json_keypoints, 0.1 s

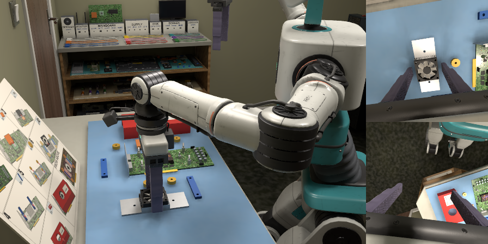R 339 -155 1126, 0 0 -100, 0 100 0, 128. L 384 399 889, 0 0 -100, 46 -89 0, 75. Base. Camera 137 1061 1393, 24 -88 -41, -97 -26 0
{"right": {"points": [339.0, -155.3, 1245.7, 338.9, -229.3, 1125.7, 338.9, -81.3, 1125.7]}, "left": {"points": [383.9, 398.6, 1009.4, 406.1, 356.3, 889.4, 361.8, 440.8, 889.4]}, "base": [0.0, 0.0, 0.000]}

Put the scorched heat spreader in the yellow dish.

{"right": {"points": [338.9, -155.3, 1245.8, 338.9, -229.3, 1125.8, 338.9, -81.3, 1125.8]}, "left": {"points": [384.1, 398.6, 1030.1, 406.3, 356.2, 910.2, 362.0, 440.7, 910.1]}, "base": [-0.1, 0.0, 0.000]}
